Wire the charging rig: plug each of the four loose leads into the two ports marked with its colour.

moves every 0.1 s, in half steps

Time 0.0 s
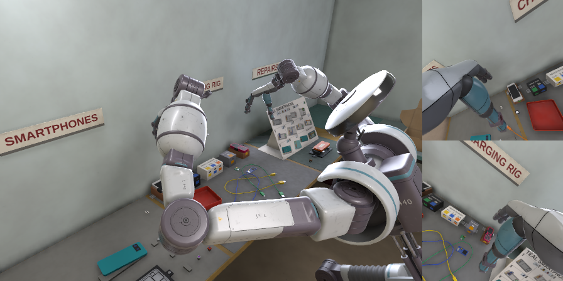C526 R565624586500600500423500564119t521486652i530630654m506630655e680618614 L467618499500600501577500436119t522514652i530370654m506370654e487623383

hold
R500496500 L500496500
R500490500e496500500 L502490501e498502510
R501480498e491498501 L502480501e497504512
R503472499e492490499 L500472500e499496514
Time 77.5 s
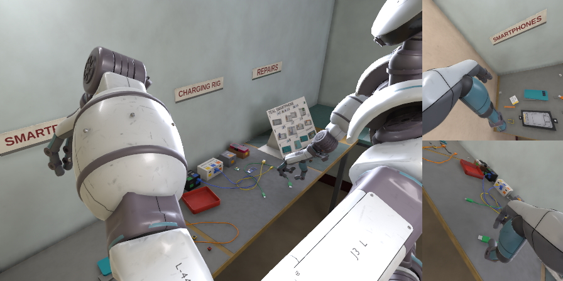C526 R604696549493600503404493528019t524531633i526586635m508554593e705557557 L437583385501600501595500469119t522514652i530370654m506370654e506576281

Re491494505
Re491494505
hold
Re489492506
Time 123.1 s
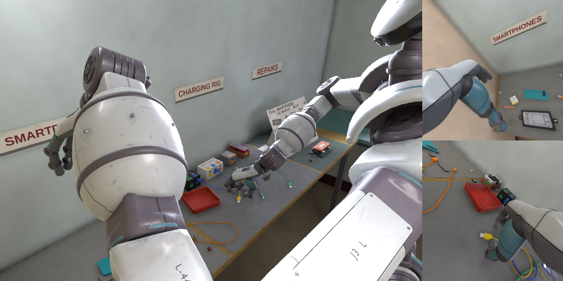C526 R537700519494600504406493534019t525531633i526586635m509554593e646592569 L437583385501600501595500469119t522514652i530370654m506370654e506576282

R502522501499476502500
R500526500497484501500
R500526500498492499500
R500522500
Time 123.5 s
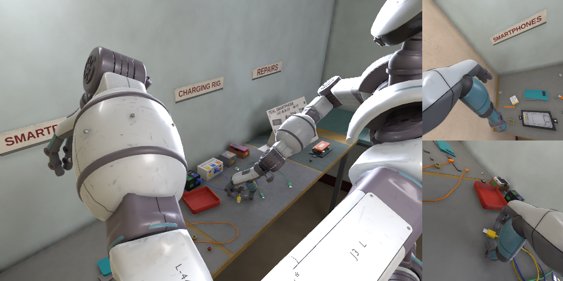C526 R537705519493600502403493522019t525531633i526586635m509554593e647592569 L436583385501600501595500469119t522514652i530370654m506370654e506576282

R500512500
hold
R499508502t500499501
hold
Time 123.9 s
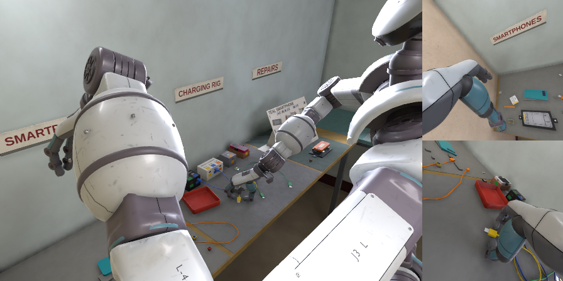C526 R537706519494600502403493522018t524531632i526586635m509554593e646593569 L437583385501600501595500469119t522514652i530370654m506370654e506576282

Rt500499502
Rt500502501i500497500
Rt500504501i500495500
Ri500495500
Ri500495500
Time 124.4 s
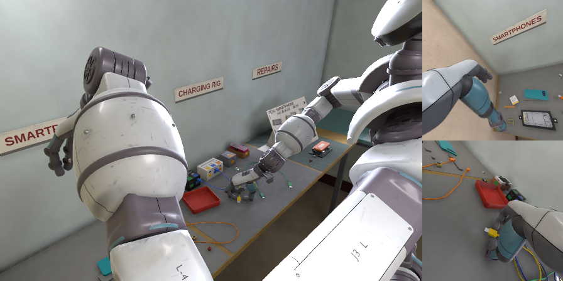C526 R537706519494600502403494522015t524533632i526582635m509554593e646593569 L437583385501600501595500469119t522514652i530370654m506370654e506577282

Ri500495500
Rt500502501i500495500
Rt500503501i500495500
Rt500503501i500495500
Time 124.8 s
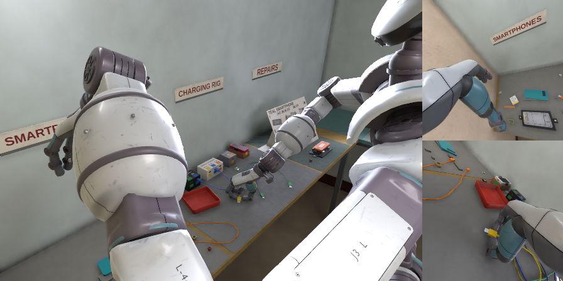C526 R537706519494600502403493522009t524536632i526576635m509554593e646593569 L437583385501600501595500469119t522514652i530370654m506370654e506576282

Rt500503501i500495500
Rt500503501i500495500
Rt500499501i500499500
Rt500501500i500499499m500500499
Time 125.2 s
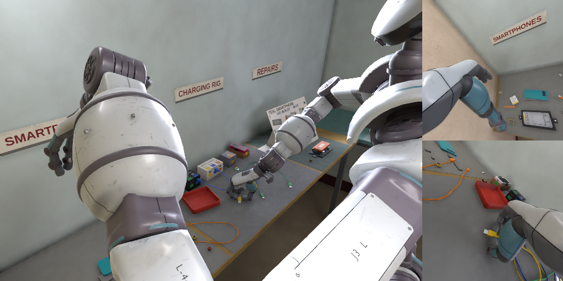C526 R537706519493600502403493522005t524537632i527572635m509554593e646593569 L437583385501600501595500469119t522514652i530370654m506370654e506576282

Rt501503499i501497498m500499496
Rt501504499i501496498
Rt501505499i501495498m500500496
Rm500500496
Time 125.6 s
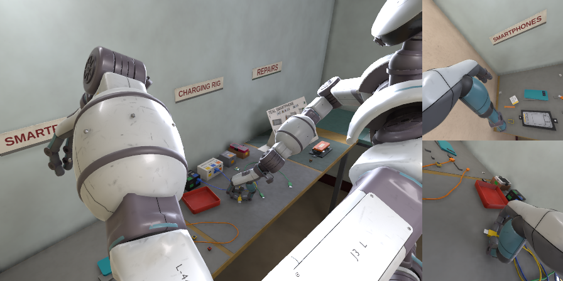C526 R537706519493600502403493522003t524538632i527571635m509554588e646593569 L437583385501600501595500469119t522514652i530370654m506370654e506576282

Rm500500496
Rm500500496
hold
Rm500500496
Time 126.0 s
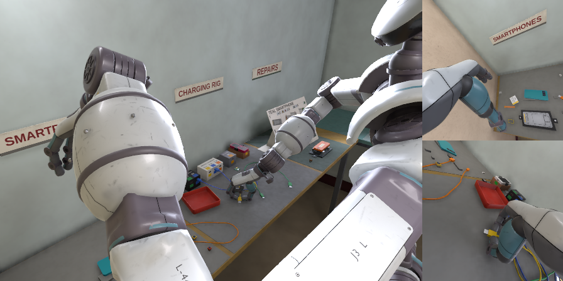C526 R537706519493600502403493522003t524539632i527571635m509554583e646593569 L437583385501600501595500469119t522514652i530370654m506370654e506576282

hold
Rm500501497
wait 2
Rm500501499
hold
R499500502e497496501
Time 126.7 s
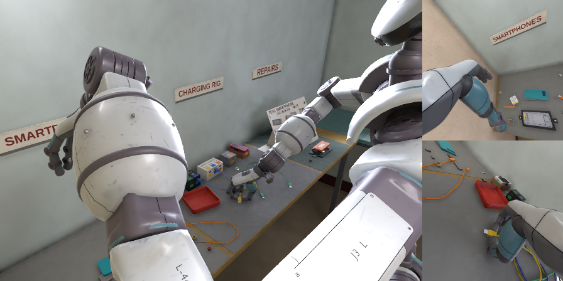C526 R537706519493600502403493522004t524539632i527571635m509556579e646593569 L437583385501600501595500469119t522514652i530370654m506370654e506576282

R499494502e499492504
R499480502e503486503
R502462501e511480504
R500454500e513474505
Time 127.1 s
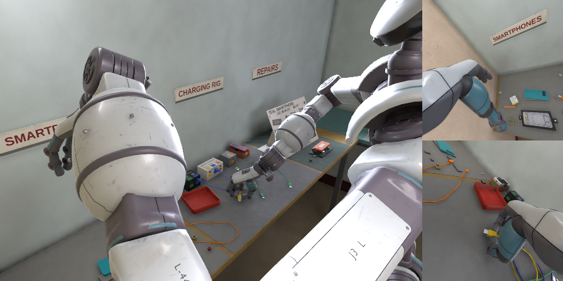C526 R537702520493600502403493522004t524539632i527571635m509556579e647590570 L436583386501600501595500469119t522514652i530370654m506370654e506576282

R503462497500498500500e509480506
R501478498
R500490500
hold
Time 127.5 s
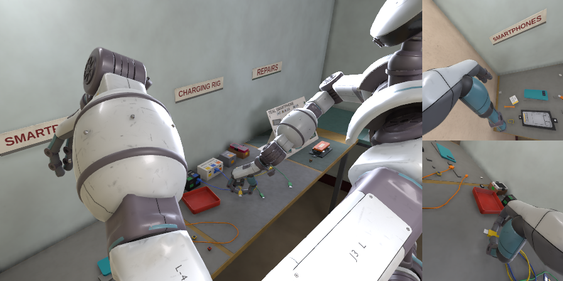C526 R537697519493600502403493521004t524539632i527571635m509556579e649587571 L437583385501600501595500469119t522514652i530370654m506370654e506577282

hold
hold
hold
R499490502t501506499i501494498
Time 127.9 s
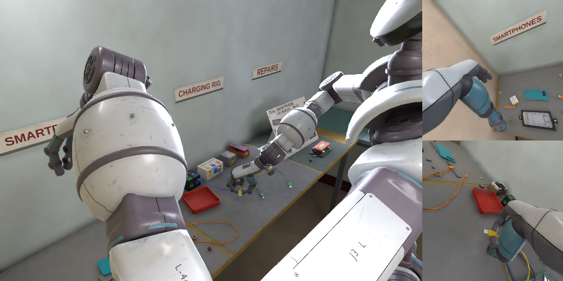C526 R537697519493600502403493521004t524539632i527571635m509556579e649587571 L437583385501600501595500469119t522514652i530370654m506370654e506577282

R498480506500504500500t501509497i501491496
R494472509500512500500t501510497
R492472510500522500500t501511496i502490495
R490476513500530500500
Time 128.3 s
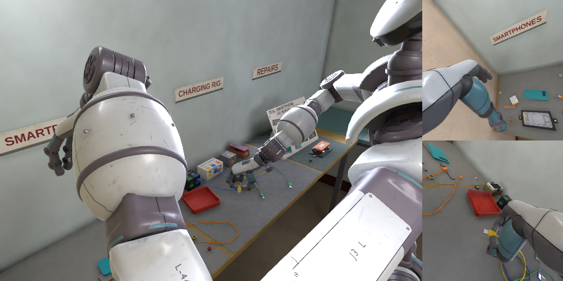C526 R536692521493600503404493529003t524539632i527571635m509556579e649586571 L437583385501600501595500469119t522514652i530370654m506370654e506577282

R490480515500536500500
R490486515498540499500e473510498
R487486516500540500500
R486488518501540498500
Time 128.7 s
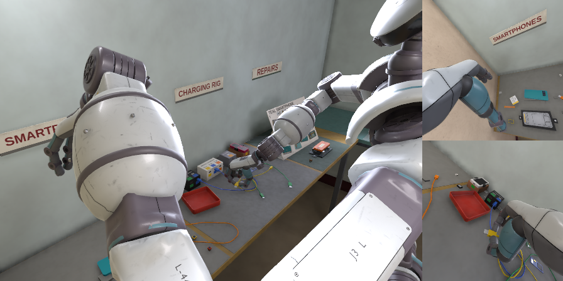C526 R534688524494600503415493553003t524540632i527571635m509556579e645588571 L436583385501600501595500469119t522514652i530370654m506370654e506577282

R487492516501540498500
R486492518500540500500
R486492520500540500500
R485492522500540500500e459512494
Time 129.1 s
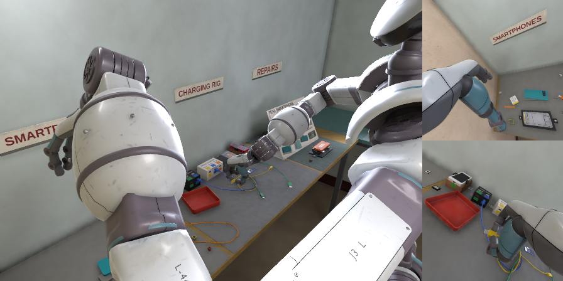C526 R531686528495600504433493574003t524540632i527571635m509556579e639592570 L436583385501600501595500469119t522514652i530370654m506370654e506577282

R485496522501540498500
R485496522501540498500
R483498521501540498500
R484498524500540500500
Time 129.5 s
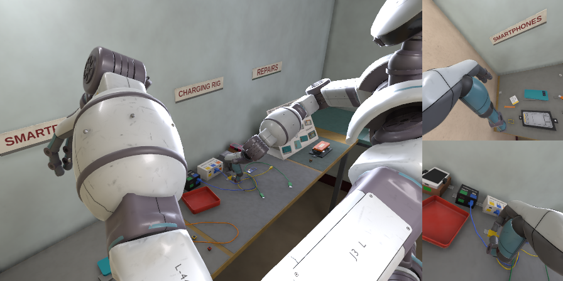C526 R529685532496600505453494588003t524540632i527571635m509556579e631595568 L436583385501600501595500469119t522514652i530370654m506370654e506577282

R482500523500540500500
R484502524500540500500e459514490
R483502521501538498500
R482502523502538501500
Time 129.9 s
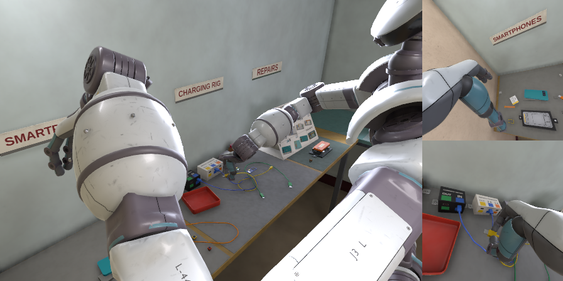C526 R525685537497600505483494598003t524540632i527571635m509556579e624598566 L437583385501600501595500469119t522514652i530370654m506370654e506577282

R485504522500540500500
R487506521500540500500
R486504520500540500500
R486508520502540501500e462518483
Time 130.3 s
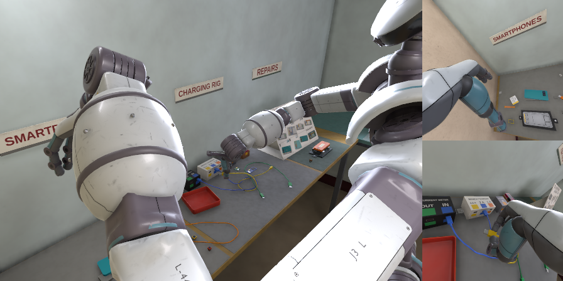C526 R523686541498600506507495600003t524540632i527571635m509556579e617603563 L436583385501600501595500469119t522514652i530370654m506370654e506577282

R486508520502540501500e462516483
R486508518500538500500e464518481
R489512517500538500500e469522481
R489512517500540500500e469522481
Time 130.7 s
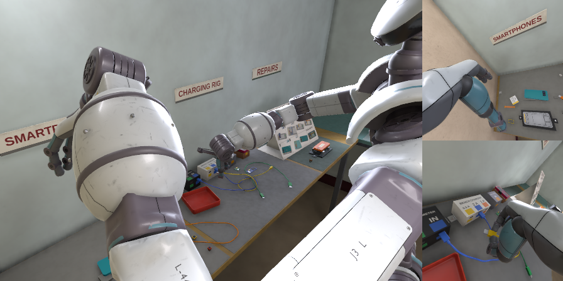C526 R520688545499600506537495593003t524540632i527571635m509556579e611606559 L436583385501600501595500469119t522514652i530370654m506370654e506576282

R490512515500540500500
R493512512500540500500
R494514510502538501500
R494518510502538501500
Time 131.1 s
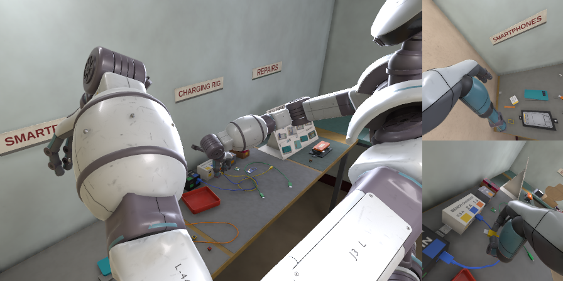C526 R518690548500600506559495581003t524540632i527571635m509556579e605611555 L436583385501600501595500469119t522514652i530370654m506370654e506576282

R492522510502536501500
R485524516500526500500
R477520521500516500500e472504484
R475516524
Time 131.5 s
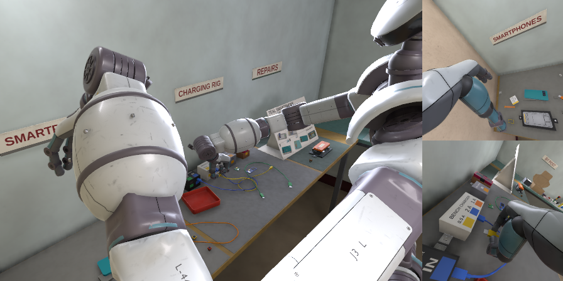C526 R515695551502600506576495565003t524540632i527571635m509556579e600615551 L436583385501600501595500469119t522514652i530370654m506370654e506576282

R479510520502502501500
R489506511
hold
hold
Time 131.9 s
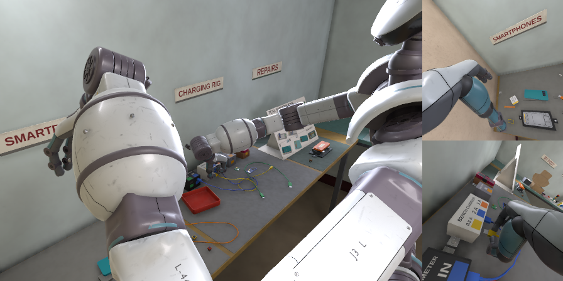C526 R512696553502600507577495564003t524540632i527571635m509556579e597615550 L436583385501600501595500469119t522514652i530370654m506370654e506576282

hold
hold
R497502501501500503500
R496502505504502506500
